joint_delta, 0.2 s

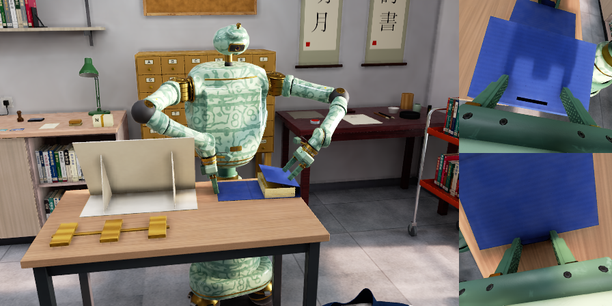R joints 92 42 -129 129 -143 60 8, 309 -153 15, 4 18 -98, 96 -26 -1, 49. L joints 83 55 -108 105 -73 52 -92, 389 152 71, -17 -65 -74, -97 25 0, 91. Torso joints 352. Base. Camera 1808 -616 672, -90 32 -30, 34 94 -1

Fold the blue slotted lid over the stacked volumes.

R500500500499503499499498 L499497499499497497505501 B500500500
